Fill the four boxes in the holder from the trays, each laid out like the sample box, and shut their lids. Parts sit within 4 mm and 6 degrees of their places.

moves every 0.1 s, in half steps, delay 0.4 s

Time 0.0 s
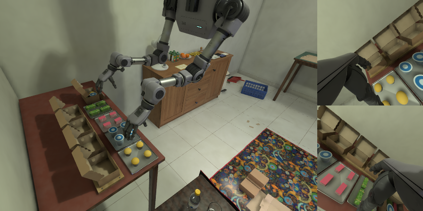C537 R420646488500600500421500438096t515488623i526605624m505606625r484606622l460602603e508604543 L478646394500600500578500562096t515512623i526395624m505394625r484394622l460398603e556598464

hold
Rm500498500
Rm500481499r501490501l500498501
Rm500456485r504458494l505476507
Rm500446462r505437467l511447495
Ri500499500m500460457r503451447l512441467
Rm500484470r501479455l507464454
Rm500496488l501491467
Ri500501500m500499494r500500493l499502486
Ri500499501m500500496l500501494
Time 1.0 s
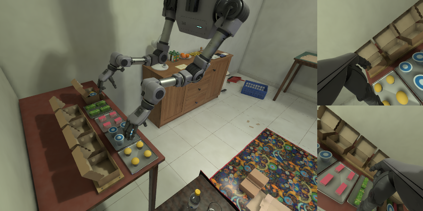C537 R420646488500600500421500438076t515488623i526605624m505552598r489549601l469559605e508604543 L478646394500600500578500562096t515512623i526395624m505394625r484394622l460398603e556598464

R491502505501494504500t500503501i499492501m500500497 L514492499
R477504513500486513500t500507501i499488501 L539478497497500503500
R462508526500476523500t500510501i499488500 L567464497497500505500
R449512536501466530500t500511501i499490500 L588454498497500505500
R439514539500462536500t500510500i500495500 L603446494495500507500
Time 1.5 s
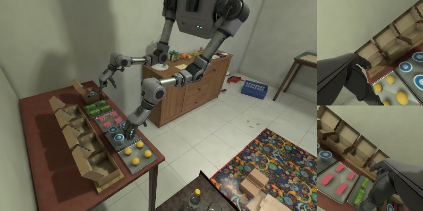C537 R419646488500600500422500438071t515488623i526604625m505544575r489540566l473538561e508604543 L479646394500600500578500562096t515512623i526395624m505394625r484394622l460398603e556598464

R438514537502462537500t500510500i500495500 L609442495495500507500
R450512533501466533500t500502500i500496500 L609442495495500507500
R457508527500474526500t501513500i499483499m500500497r500501498l500500498 L607442493495500507500
R468506521499482518500t500502500i500498500m500500499r500501500l500500499 L607442493495500507500
R480506514500488513500t499502500 L605444493497500505500
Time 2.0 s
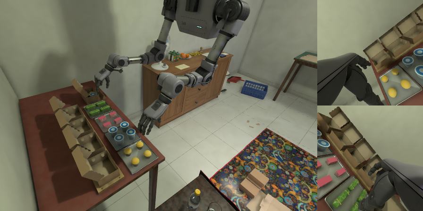C537 R406649496476597498443484419047t515503625i524587626m505543575r489540566l473538560e502604554 L499635393494600496578507562096t515512623i526395624m505394625r484394622l460398603e571604468

R489504506501492507500m500500501r500500501l500500501 L590452494495500504500
Rt500499500m500500501 L572462496497500503500
Ri500501500 L552470497498500504500
L537478498
L524486498
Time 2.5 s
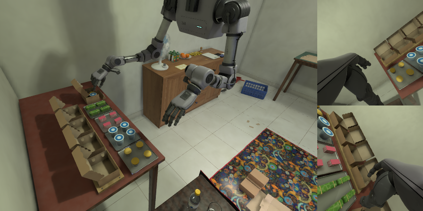C537 R397651502459591492464476410038t515510625i524582626m505543573r489541566l473538559e496602563 L527619391489599491578515561096t515512623i526395624m505394625r484394622l460398603e604606461

hold
hold
hold
R503502497500498500500t500498500
R517514486505488503500t500502500i500496500
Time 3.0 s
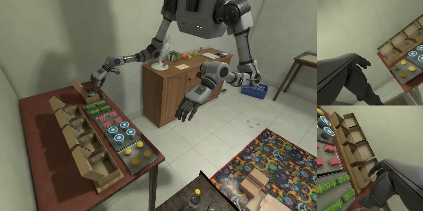C537 R396651502459591492465476410039t515509625i524583626m505543574r489540566l473538560e495602563 L538613391487599489577517561096t515512623i526395624m505394625r484394622l460398603e629597450

R533530474510476510500t500506500i500495500
R551548459514464514500t500509500i500495500
R562560450518454516500t500508500i500495500
R568566445522450518500t500501500i500495500
R570566443522448518500t500502500
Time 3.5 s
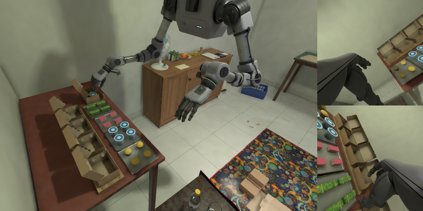C537 R398653500457590492470477407038t515510625i524581626m505543574r489540566l473538560e496602562 L538613391487599490577517561096t515512623i526395624m505394625r484394622l460398603e630597449

R570566443521448519500t500502499i500496499
R565562447519452518500t500511498i499489498m500500498r500500498l500500498
R554556456517460515500t500501500i500501500m500501500r500499500l500499500
R542550466514468511500i500504501m500500501
R525536480509478508500m500500501r500500501l500500501
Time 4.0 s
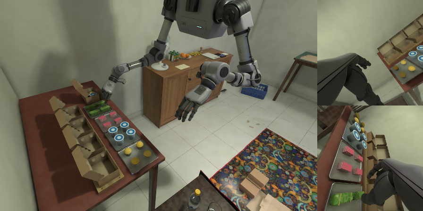C537 R415669486448584487514494401027t515517625i523574626m505543574r489540566l473538560e502604553 L538613390487599489577517561096t515512623i526395624m505394625r484394622l460398603e630597449

R514526489505488503500
R505512496
R502504499
hold
hold
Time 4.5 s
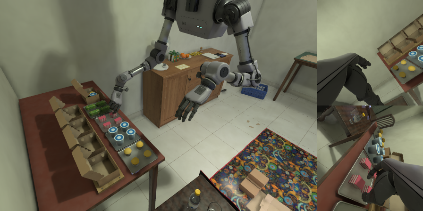C537 R426681476443580481543509410024t515519625i523574626m505544574r489540566l473537559e503603543 L538613390487599489577517561096t515512623i526395624m505394625r484394622l460398603e630597449

R500518500
R503534500t500504500i500498500
R500534500t500507500i500495500
R500526500i500495500
R500514500t500505500i500495500
R500504500t500505500i500495500
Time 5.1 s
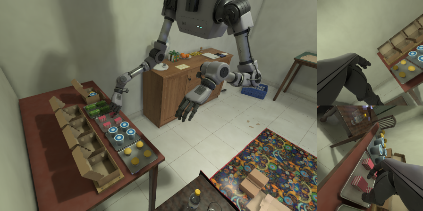C537 R427685476444580481543509410025t515519625i523574626m505544574r489540566l473537560e502602541 L538613390487599489577517561096t515512623i526395624m505394625r484394622l460398603e630597449

Rt500505500i500495500
Rt500503499i500497499
Rm500500498r500500498l500500498
Rm500500497r500500497
Rm500500497
